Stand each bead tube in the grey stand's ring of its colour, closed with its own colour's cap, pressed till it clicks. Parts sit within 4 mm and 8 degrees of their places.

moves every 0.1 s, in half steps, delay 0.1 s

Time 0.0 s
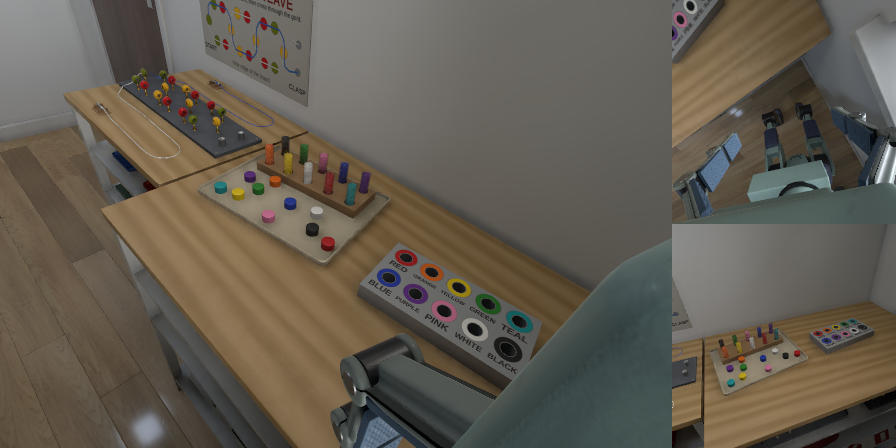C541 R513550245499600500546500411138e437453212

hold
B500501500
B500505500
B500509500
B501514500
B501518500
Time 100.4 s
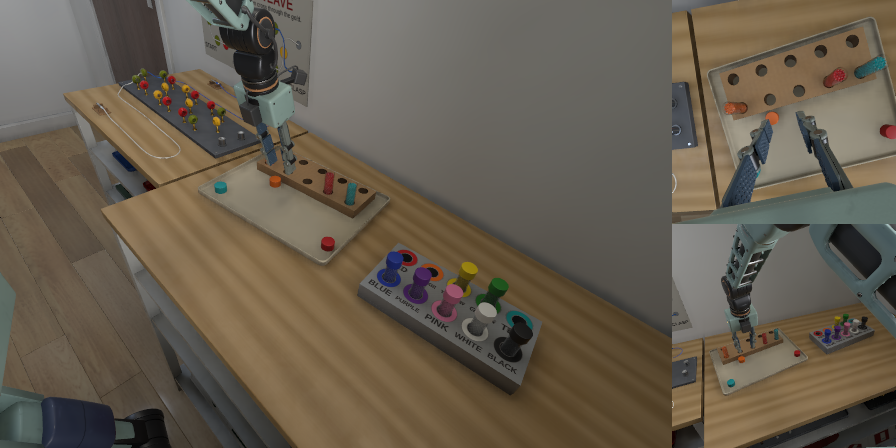C541 R475609423516597521581499442043e433490343

R486544520502498502500
R497530504
hold
hold
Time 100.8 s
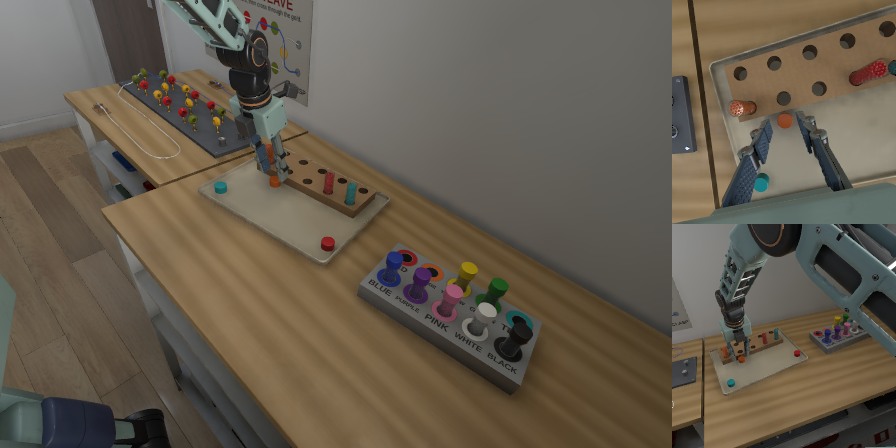C541 R472618427514597521582500443043e433497348

hold
hold
R502512500
R502522498
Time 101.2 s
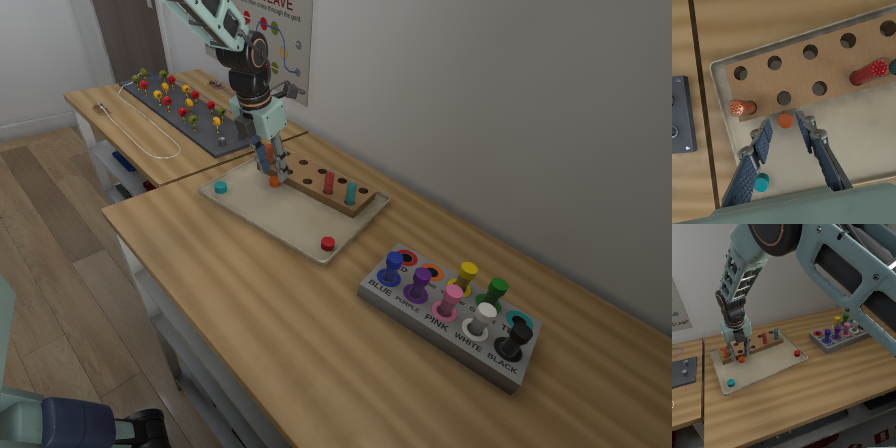C541 R472618427514597522582500443043e433497348

R502524498
R502520500
R500514500
R500510500
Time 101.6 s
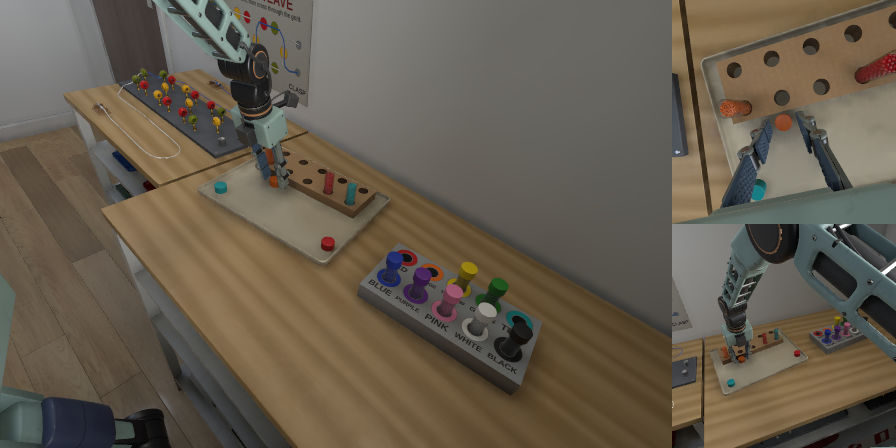C541 R472623427514597521582500443043e434499349

hold
hold
R500498500500500500460
R500500500500500500460
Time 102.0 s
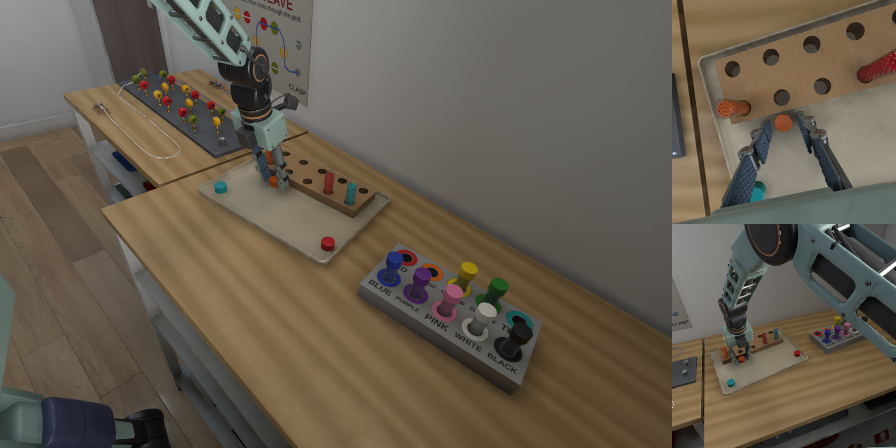C541 R472623427514597522582500443043e434500350

R500500500500500500460
R500500500500500500463
hold
hold
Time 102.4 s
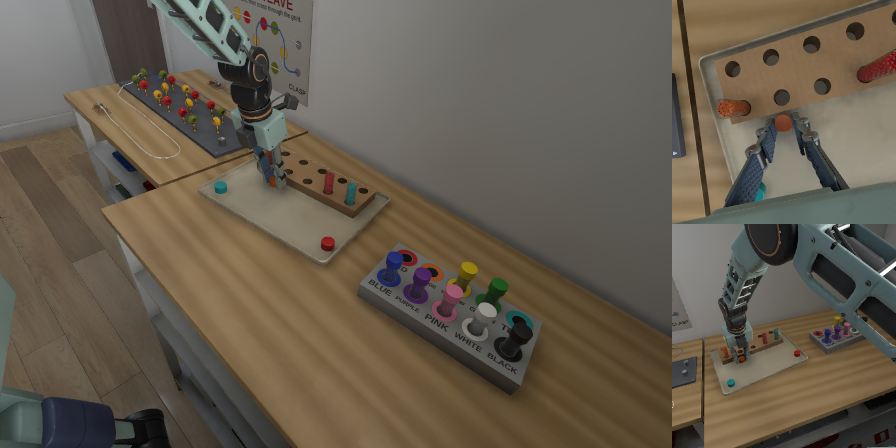C541 R472623427514597522582500443027e434500350

R500496500
R500482500
R500464500
R500442500
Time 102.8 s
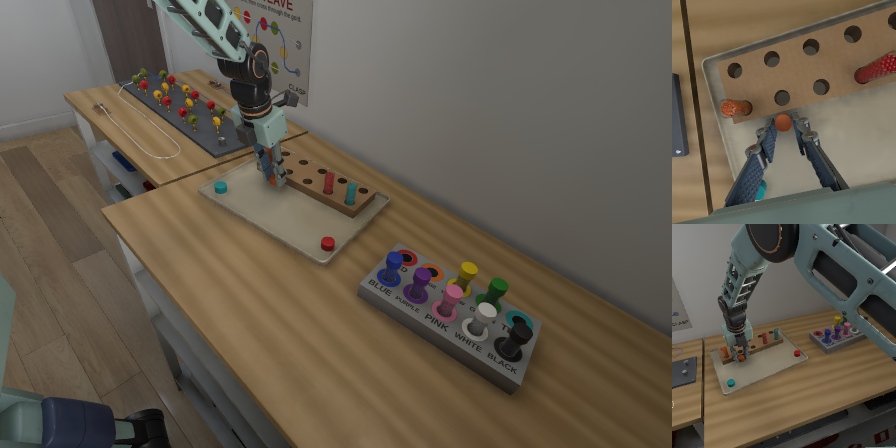C541 R472621427514597522582501443027e434499349

R499428504500502500500
R494422517500504500500
R488424532498508500500
R482440549498510498500
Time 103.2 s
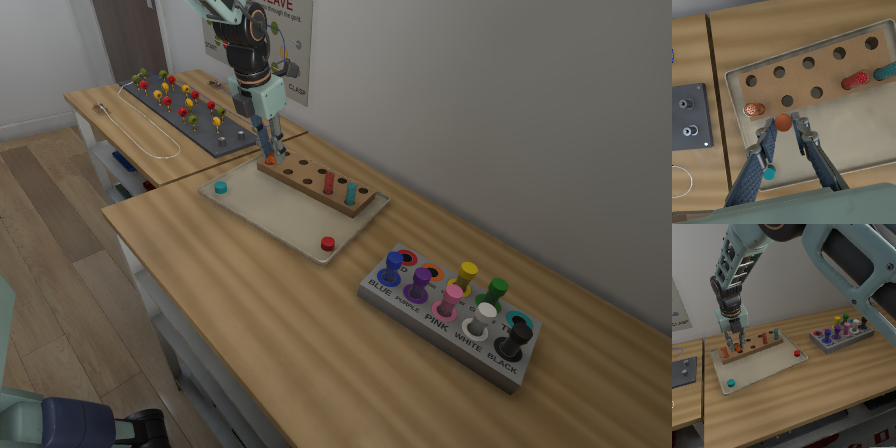C541 R471605429515596522581501441027e431492345

R481464555500508498500
R480486553500506500500
R487506540500504500500
R493520525502502500500
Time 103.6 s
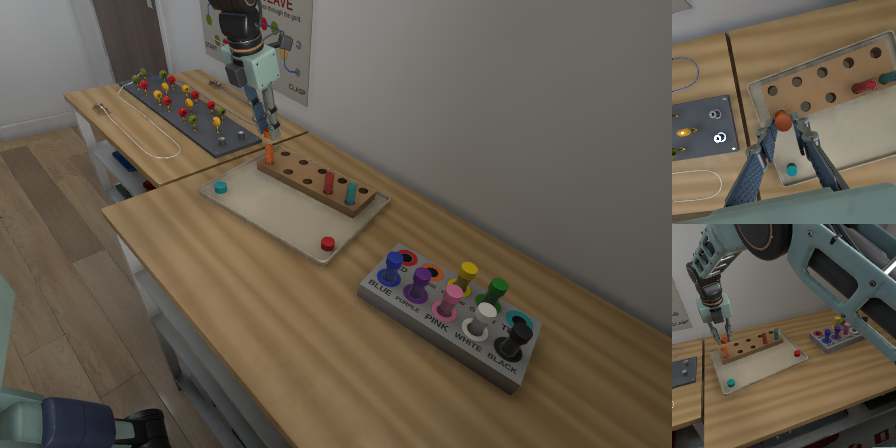C541 R467598440516597519577500437027e428497349

R497524510
R500514502
hold
hold
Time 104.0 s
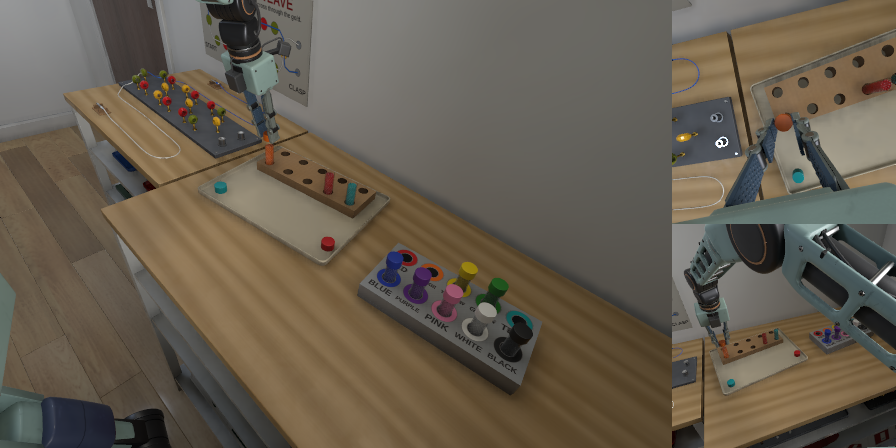C541 R466602442517597520577500436027e427501352

R500506498
R500512498
R500516498
R500518500
R500518500
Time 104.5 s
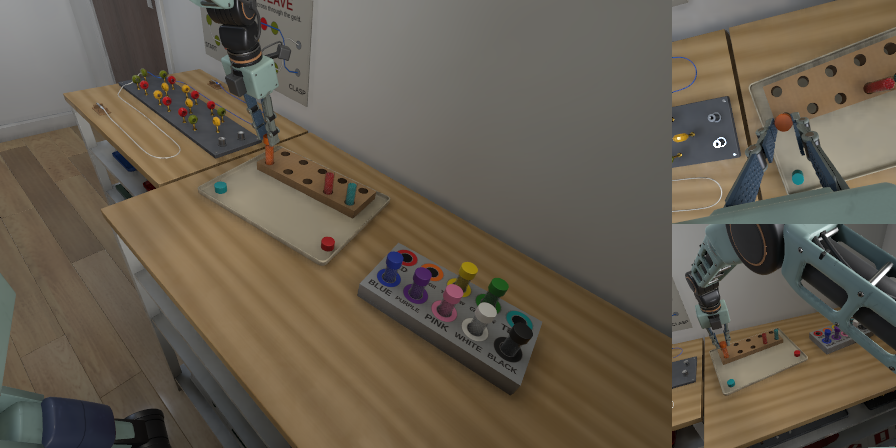C541 R466604442517597520577500436027e427501352

R500518500
R500518498
R500516498
R498522496
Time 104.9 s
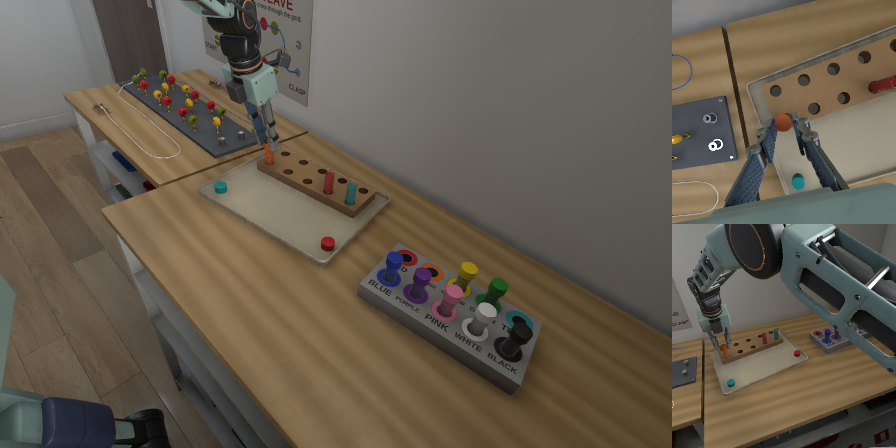C541 R466607442517596521577500436027e428503353

R497526494
R497528494
hold
hold
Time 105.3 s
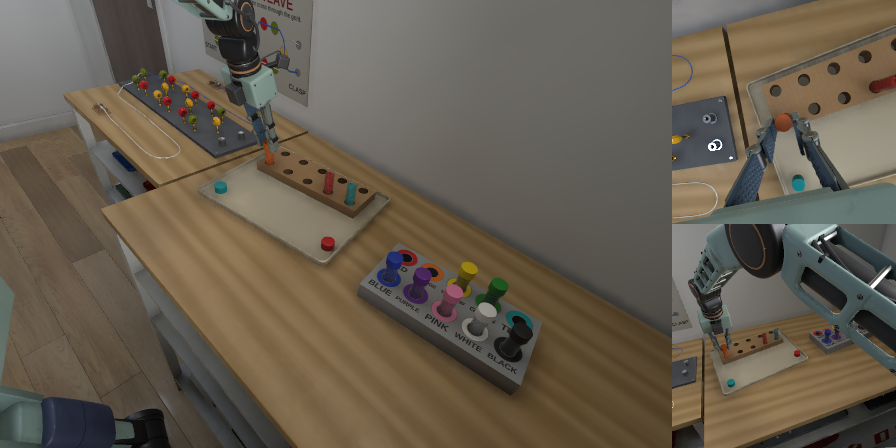C541 R466608442517596522577501436027e427502353

R500512498
R500500500
R500478500
R502454498
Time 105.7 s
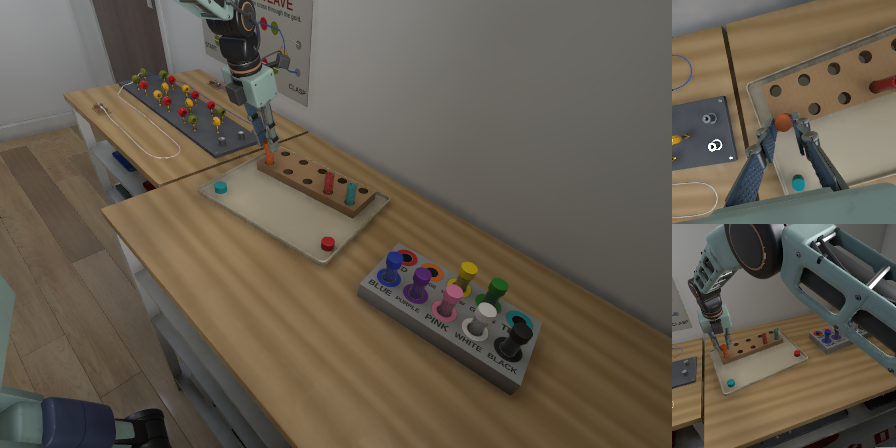C541 R466608442517596521577500436027e427503353

R511442489500502500500
R523452477
R545458458500504500500
R561464440500506500500
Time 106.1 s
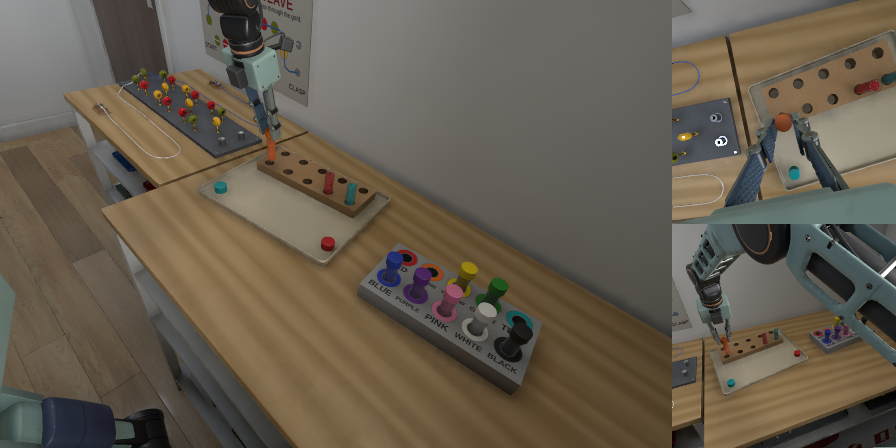C541 R469598440517596520576500436027e428497349

R572470429500506500500
R575476424498508500500
R579480422498510500500e522468463
R579484422498510500500
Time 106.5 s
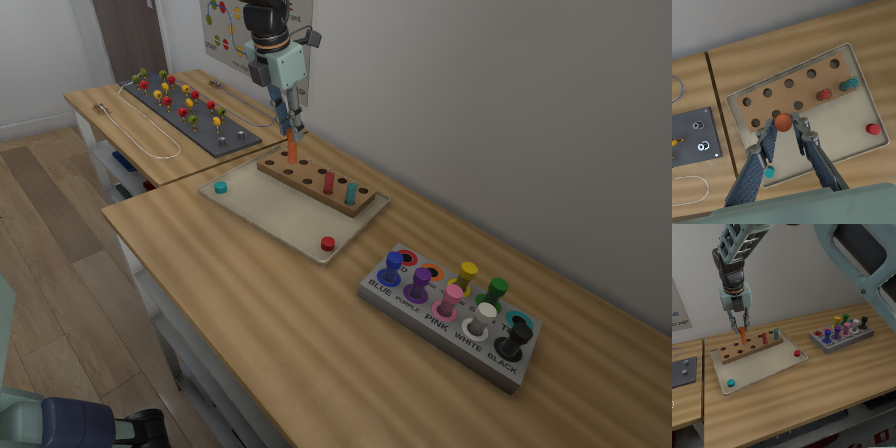C541 R484591425518596520573500432027e434487341

R577488422500510500500
R579490422500510500500
R579492422500510500500
R579492422498510498500
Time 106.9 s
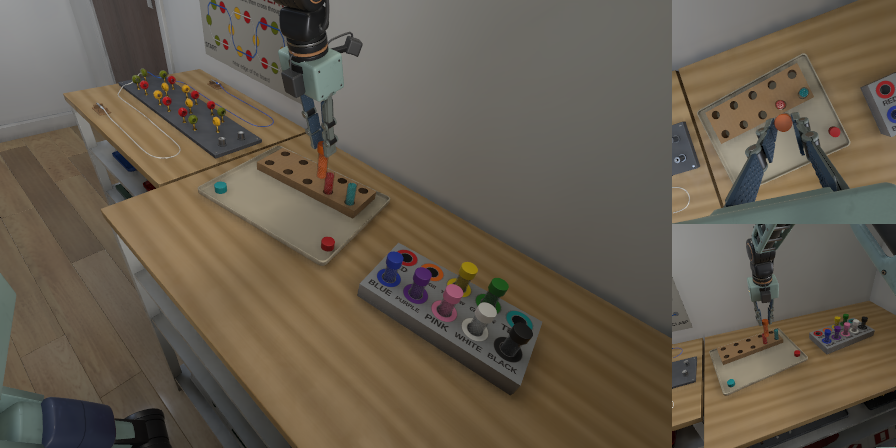C541 R501588408519596519568501427027e440481333

R579496422498510498500
R579496422500510498500
R581500420500512500500
R579502422500512500500
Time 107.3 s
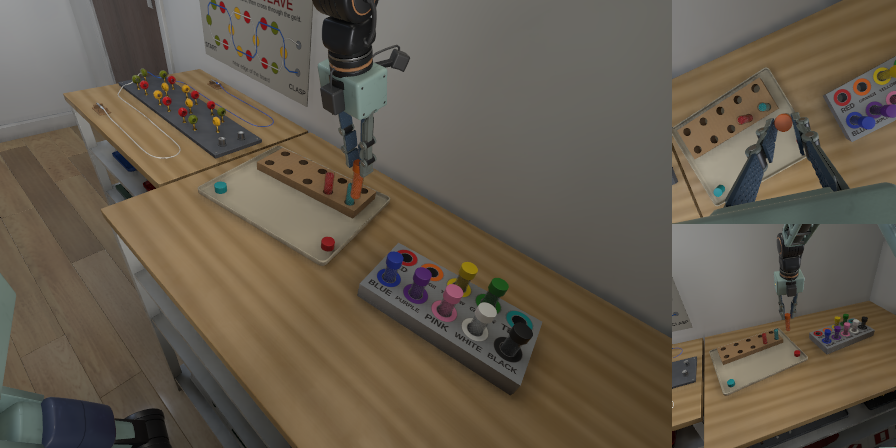C541 R518587391521596517562500422027e447479326

R577506424500510500500
R579508422500508498500
R579512420500508498500
R577516424500508498500
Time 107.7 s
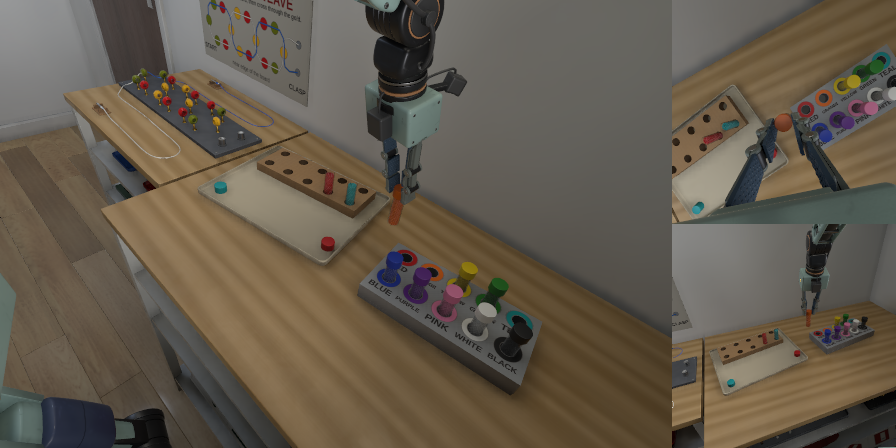C541 R536588374522596515556500417027e456480320

R567524435
R552532449500504500500
R531534470
R513534488
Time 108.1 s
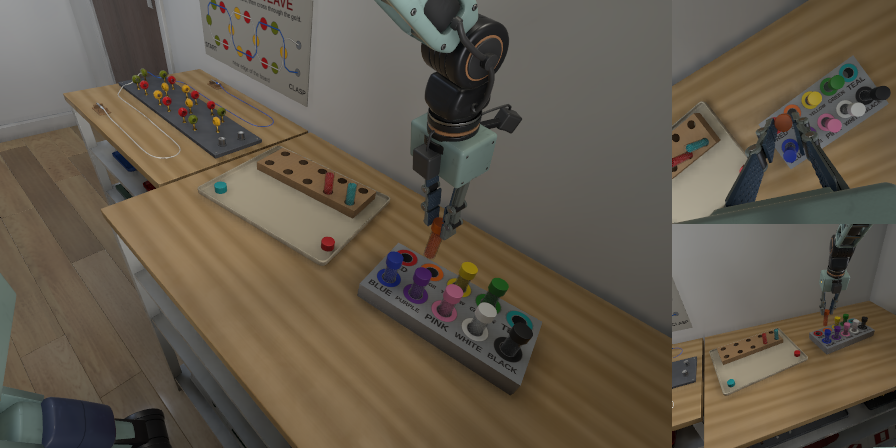C541 R550593360523596514552500415027e465484315

R502520498
hold
R500498500
hold
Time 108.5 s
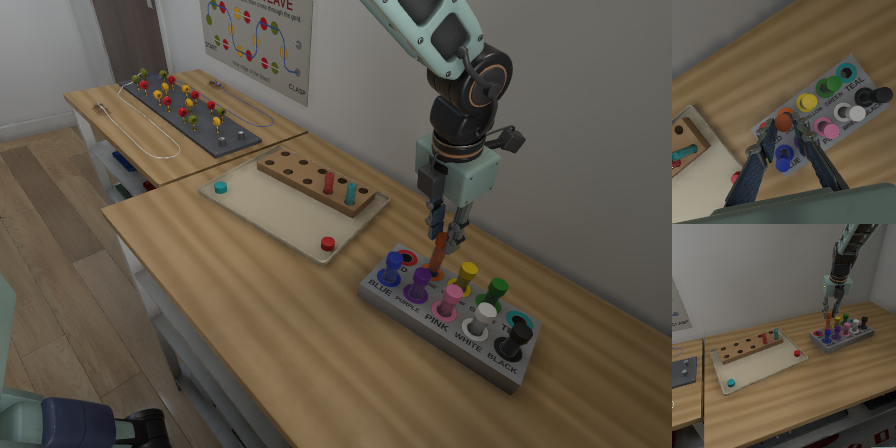C541 R552598358523596514552500415027e467486315

hold
hold
R500504500
R500510500
R500516502
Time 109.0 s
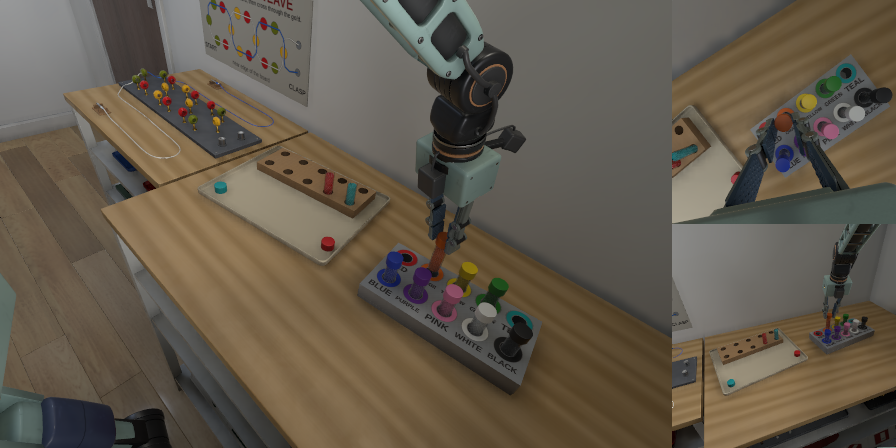C541 R552598358523596514552500415027e468486315

R500518502
R500524500
R500532500
R500530500
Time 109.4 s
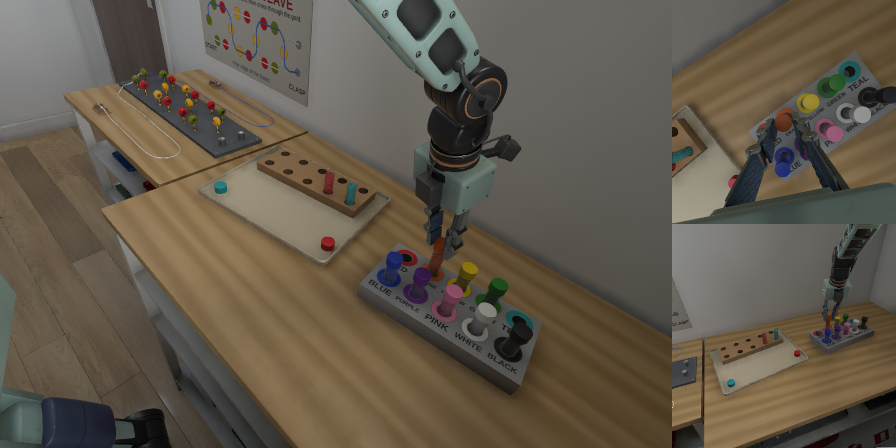C541 R552602359523596514552500415027e469488316

R500520500
R498512500
R500504500
hold
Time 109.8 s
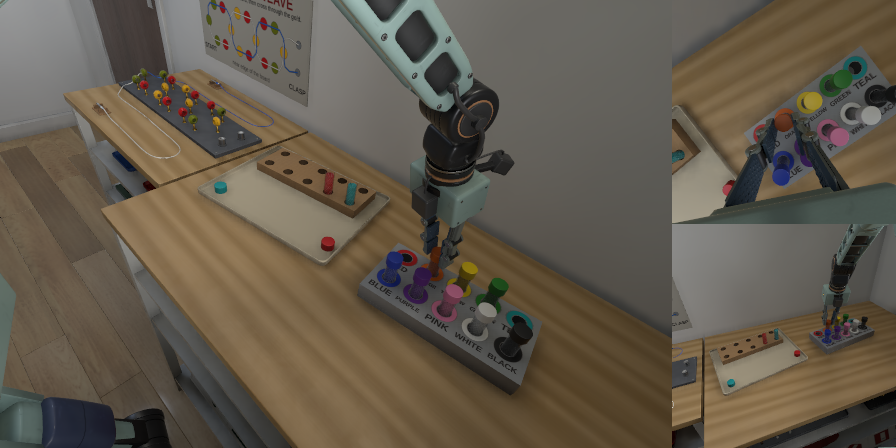C541 R552607359523596514552500415027e470490316

hold
R500502500500500500516
hold
hold
hold
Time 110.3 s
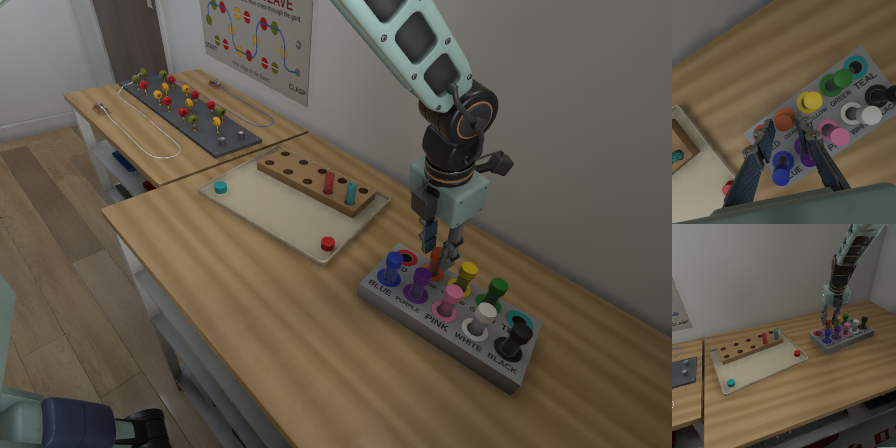C541 R552607358523596514552500415040e470490316

R500490500
R500472500
R492462503500504500500
R481466508500510500500
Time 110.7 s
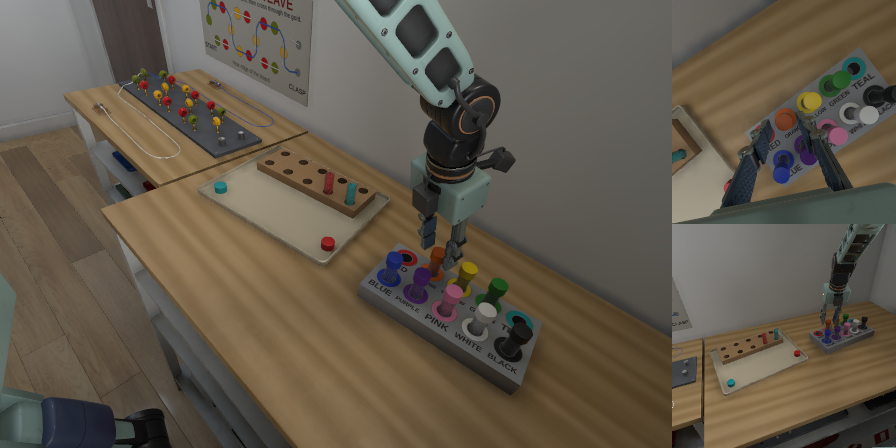C541 R552605358523596514552500415043e470489316

R466478516500518500500
R452488520500526502500
R445494525500530502500e445486541
R443498525500534500500e441490546
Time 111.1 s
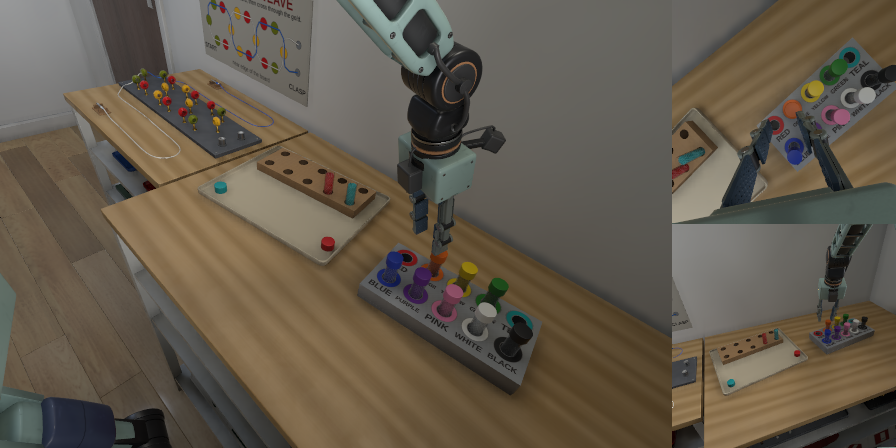C541 R545599361525596512541501409043e462484319

R445502525498536500500
R448506522498536502500
R450510522500536502500
R452510522500538500500
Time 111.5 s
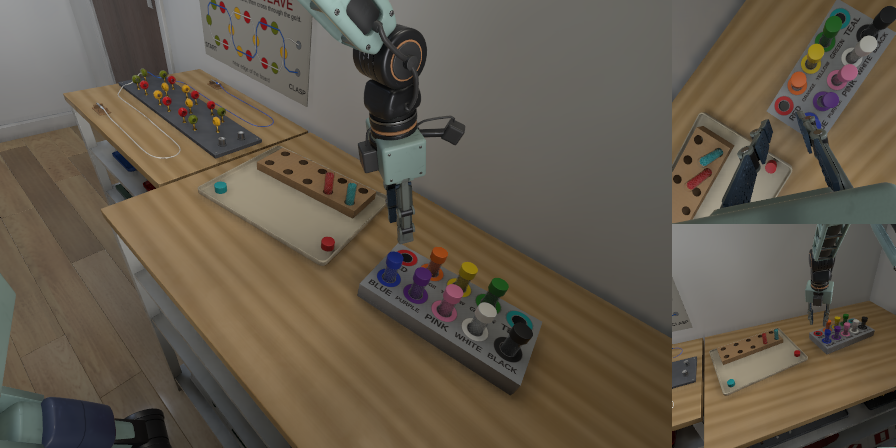C541 R533599367527596505515501401043e450483328

R452510522500538500500
R454512520500536502500
R452514520498536502500
R452516522498536502500
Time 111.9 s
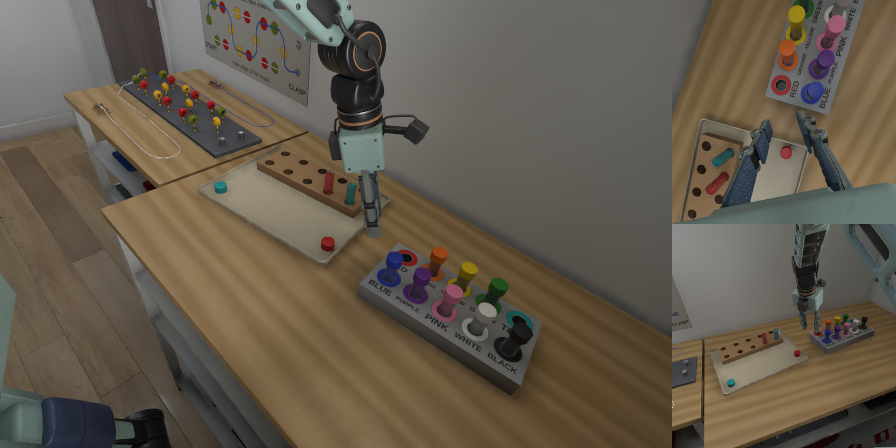C541 R523602371527596497487501401043e441485336

R451522524500536500500
R452526522500536500500
R452536520500534502500
R458546519500532502500
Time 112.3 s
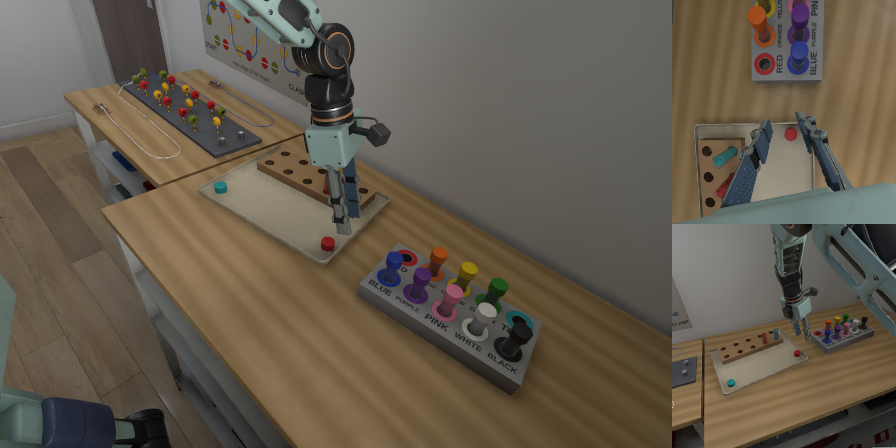C541 R512606376524596490460500408043e433490344

R469548514500524500500
R485542508500512500500
R496530500500506500500
R500516500
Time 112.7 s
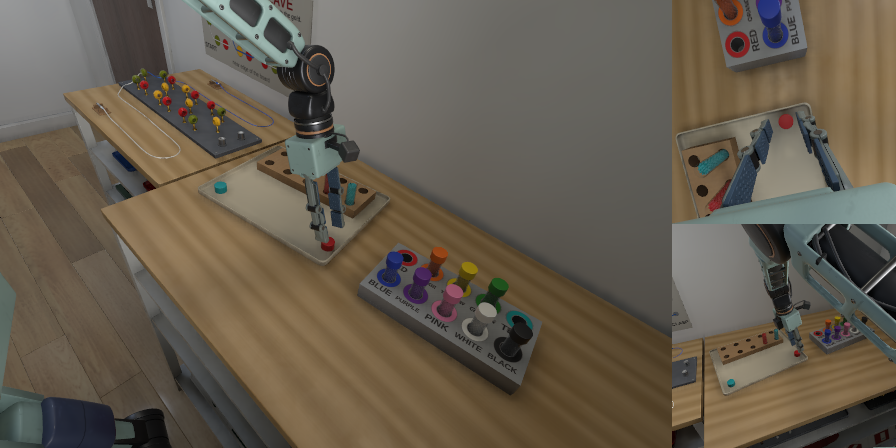C541 R505615379522597486444500417043e430498349

hold
hold
hold
R500510498
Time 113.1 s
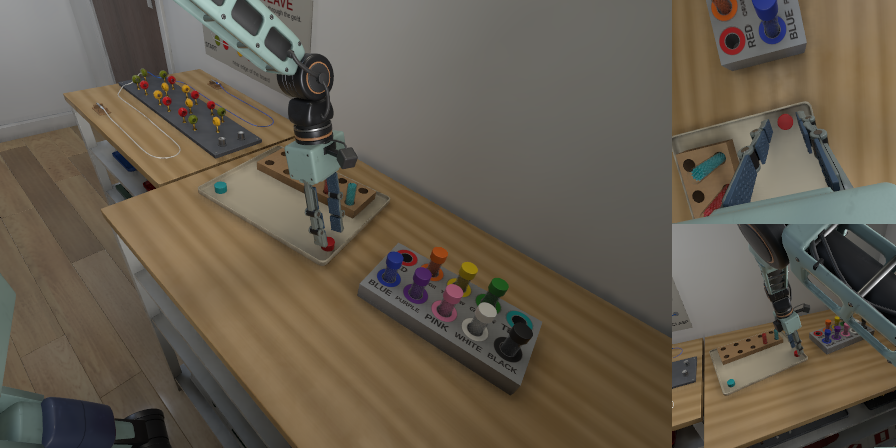C541 R505618379522596485443500418043e430499350

R500518498
R500520498
R500518500
R500514500
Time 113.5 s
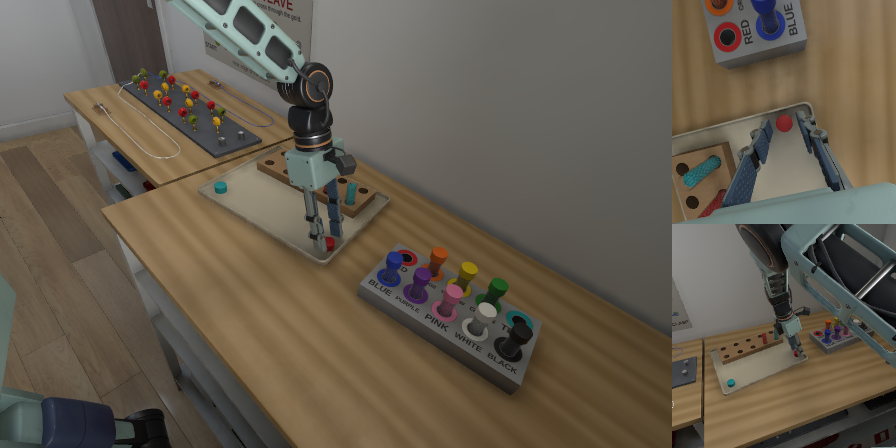C541 R505621378522596485443500418043e430501351

R500508502
hold
R500500500
R500500498500500500460
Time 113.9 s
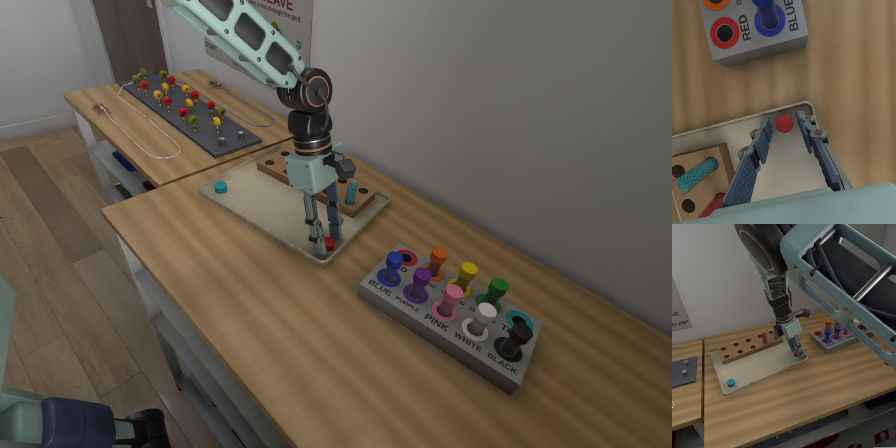C541 R505623379522596485443500418043e431502351

R500500500500500500460
R500500500500500500460
hold
hold
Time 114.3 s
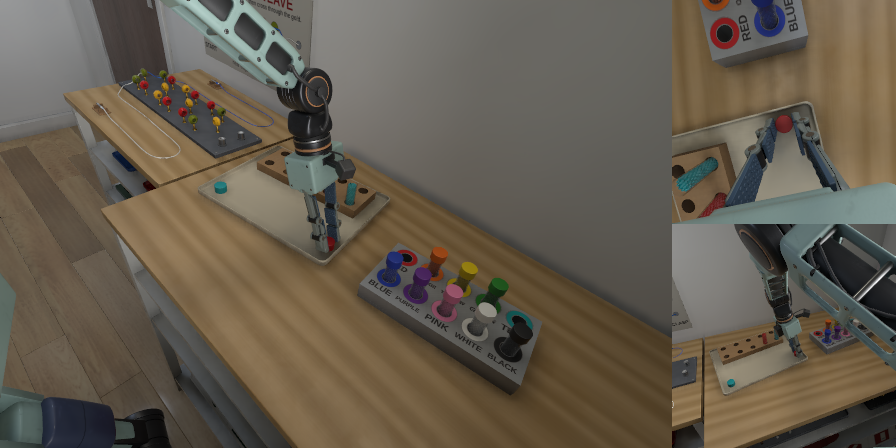C541 R505623379522596485443500418028e431502351

hold
R500496500
R500482500
R500464504500496500500
R500454518500488500500
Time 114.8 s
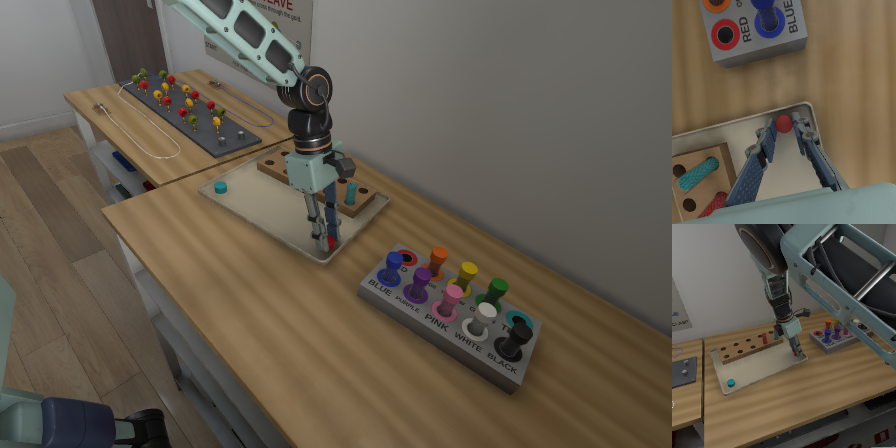C541 R505621378522596485443500418028e431501351

R498454532500478500500
R497458545500470500500
R498462551500466500500
R500466550500464500500
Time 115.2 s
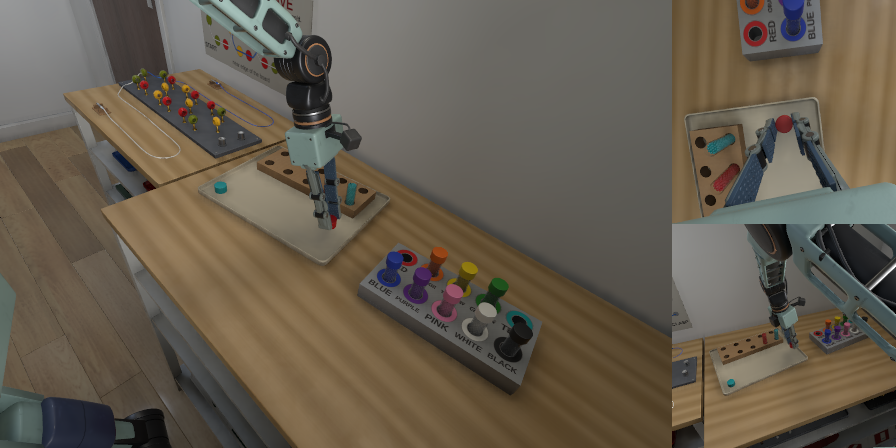C541 R505611385524597489457500410028e429496348

R500470548500462500500
R498474549500462500500
R500476550500462500500
R500478550500464500500
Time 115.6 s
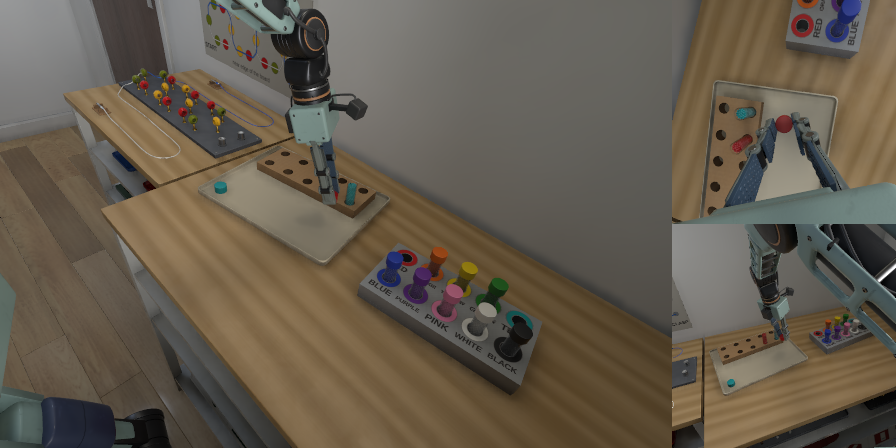C541 R505604396526597496484500401028e430494347

R498478553502464500500
R499478555502464500500
R499482557502464500500
R499492555500472500500
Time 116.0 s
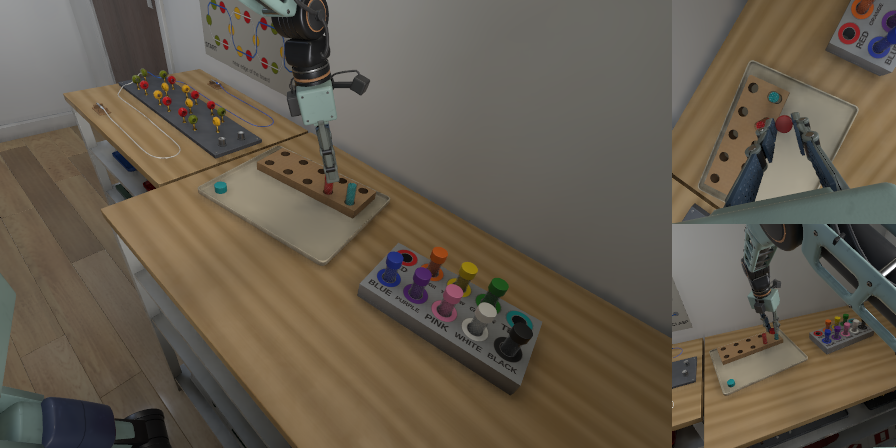C541 R504599408526597503512500401028e433494346

R500500548500480500500
R500514530500486500500
R501522512502492500500
R500516504
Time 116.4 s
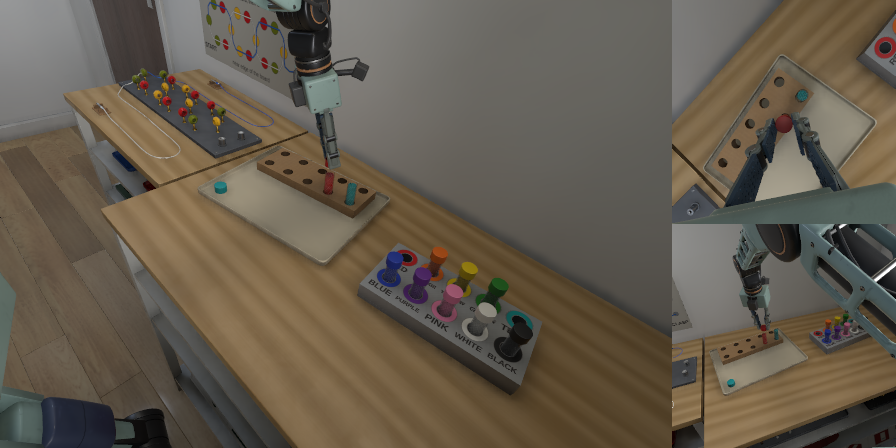C541 R504600417525597507528499404028e437499348

hold
hold
hold
R500504500
R500510500
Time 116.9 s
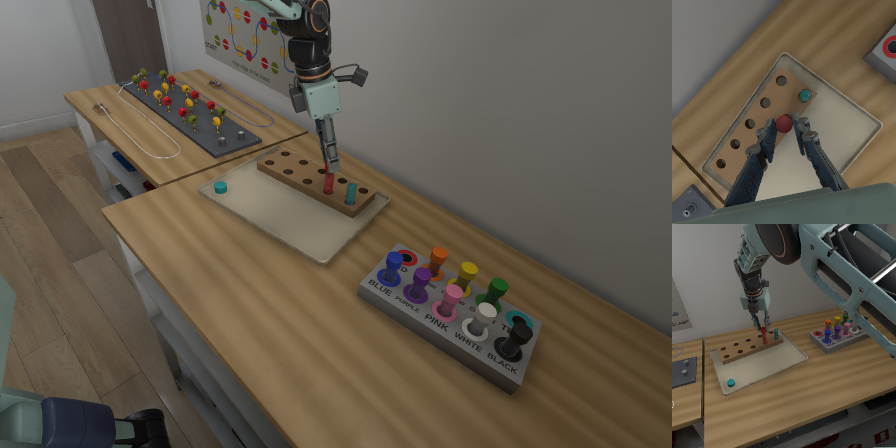C541 R504602418525597508529500404028e437500348

R500516500
R500518500e495510507
R500520498
R498520500
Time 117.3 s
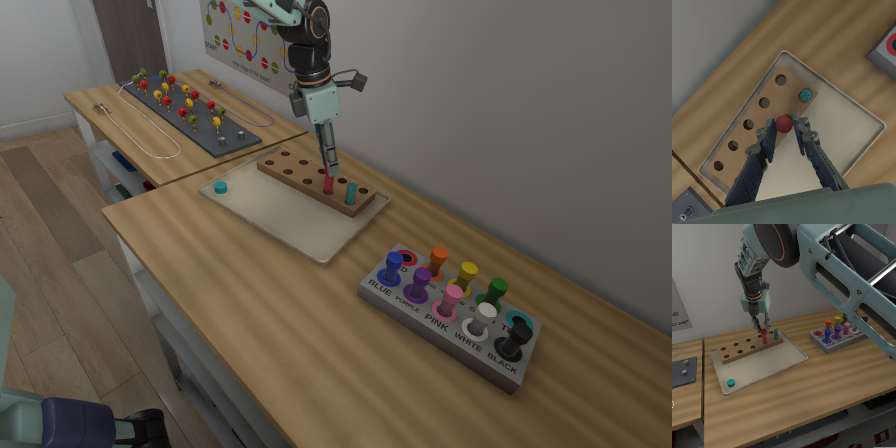C541 R504605418525597508529500404028e437501349

R498520498
R498518498
R498522496
R496528497
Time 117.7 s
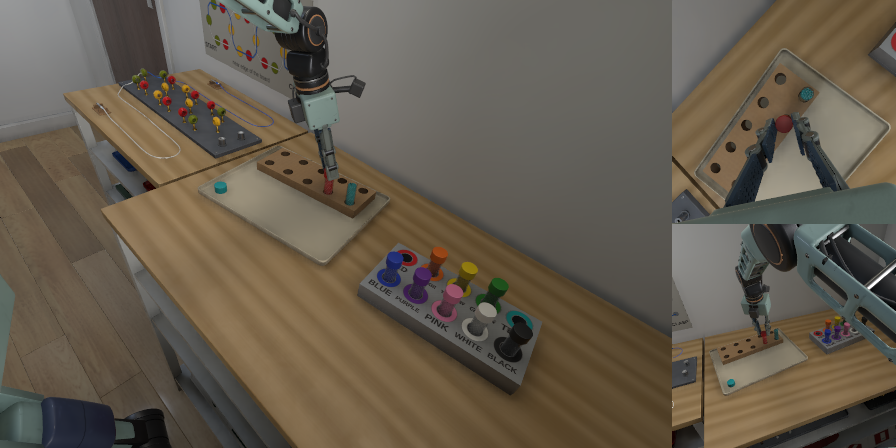C541 R504607418525596509530501404028e436502350

hold
hold
hold
hold
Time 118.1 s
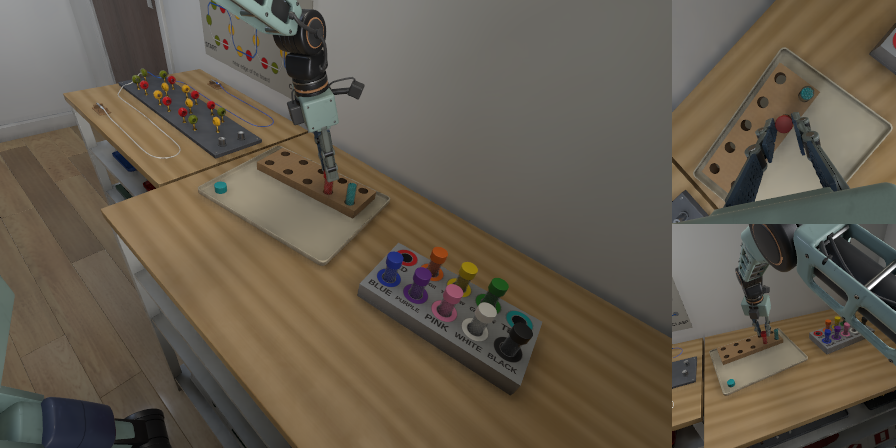C541 R504608418526596509530501404028e436502350

R500512498
R502498500
R502474500
R502446500
R500428498
